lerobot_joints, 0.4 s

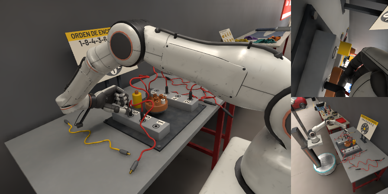R joints -8 68 62 -100 112 23, 650 -147 916, -70 -58 -42, 63 -77 2, 0, tips 21 52 153, 26 82 155, 9 64 89, -14 61 79, -32 60 72. Torso joints 588. Base. Camera 96 358 1328, 61 -67 -43, -76 -65 -7
{"j1.pos": -8.4, "j2.pos": 67.6, "j3.pos": 61.7, "j4.pos": -100.0, "j5.pos": 112.2, "j6.pos": 22.8, "grip.pos": 0, "thumb_x.pos": 21.2, "thumb_y.pos": 52.4, "thumb_z.pos": 152.7, "index_x.pos": 25.7, "index_y.pos": 82.0, "index_z.pos": 155.4, "middle_x.pos": 9.2, "middle_y.pos": 63.8, "middle_z.pos": 89.1, "ring_x.pos": -14.0, "ring_y.pos": 61.4, "ring_z.pos": 79.2, "little_x.pos": -31.6, "little_y.pos": 59.7, "little_z.pos": 71.9, "t1.pos": 587.5, "forward.pos": 0.0, "left.pos": 0.0, "turn_left.pos": 0.0}

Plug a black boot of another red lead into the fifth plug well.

{"j1.pos": -8.3, "j2.pos": 68.8, "j3.pos": 62.3, "j4.pos": -99.7, "j5.pos": 111.7, "j6.pos": 23.7, "grip.pos": 0, "thumb_x.pos": 27.9, "thumb_y.pos": 79.0, "thumb_z.pos": 138.3, "index_x.pos": 31.4, "index_y.pos": 55.2, "index_z.pos": 138.5, "middle_x.pos": 9.2, "middle_y.pos": 63.7, "middle_z.pos": 88.3, "ring_x.pos": -14.2, "ring_y.pos": 61.6, "ring_z.pos": 79.2, "little_x.pos": -31.0, "little_y.pos": 60.0, "little_z.pos": 71.6, "t1.pos": 586.7, "forward.pos": 0.0, "left.pos": -0.1, "turn_left.pos": 0.0}
